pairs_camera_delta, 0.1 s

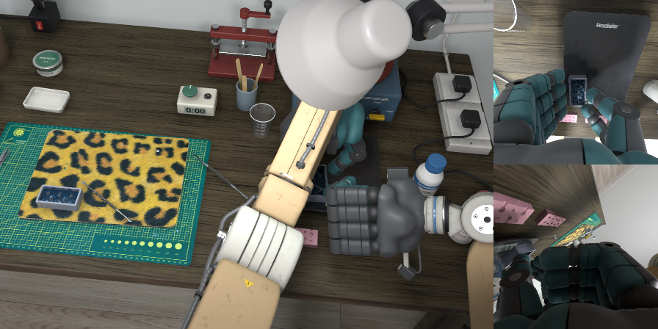R 123 81 879, -91 1 42, -40 26 -88, 51, tips 0 -106 175, 43 -29 118, 14 -29 118, -14 -29 118, -43 -29 118. L 138 -1 986, -4 61 79, 100 5 2, 40, tips 0 35 180, 43 -31 184, 14 -31 184, -14 -31 184, -43 -31 184. Camera 855, 4 -60 -80

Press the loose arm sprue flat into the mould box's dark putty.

R: position x=+0 y=+1 z=+1 rotation rx=-0.2 ry=+0.0 rz=+0.0 grip=+1 thumb thumb_x=+0 thumb_y=+0 thumb_z=-1 index index_x=+0 index_y=+0 index_z=+0 middle middle_x=+0 middle_y=+0 middle_z=+0 ring ring_x=+0 ring_y=+0 ring_z=+0 little little_x=+0 little_y=+0 little_z=+0 | L: position x=-12 y=+0 z=+2 rotation rx=+0.0 ry=+0.1 rz=+0.2 grip=+1 thumb thumb_x=+0 thumb_y=+0 thumb_z=+0 index index_x=+0 index_y=+0 index_z=+0 middle middle_x=+0 middle_y=+0 middle_z=+0 ring ring_x=+0 ring_y=+0 ring_z=+0 little little_x=+0 little_y=+0 little_z=+0
